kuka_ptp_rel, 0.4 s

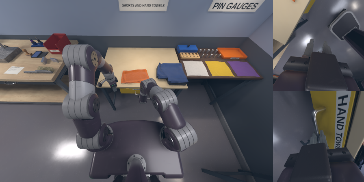R joints -23 71 34 73 24 -42 -91, 524 -59 698, 69 0 -73, 73 0 69, 12. L joints 0 30 15 105 0 30 -60, 443 192 942, 0 0 -100, -87 -50 0, 34. Torso joints 730. Base. Head 0 58. Camera 10 0 1592, 53 0 -85, 0 -100 0

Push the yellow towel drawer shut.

R: PTP_REL {A1 0.53, A2 1.00, A3 -1.33, A4 -1.56, A5 0.32, A6 1.77, A7 -1.12}
R: GRIP(0.0)
L: PTP_REL {A1 0.02, A2 0.12, A3 -0.03, A4 -0.14, A5 0.01, A6 0.08, A7 -0.03}
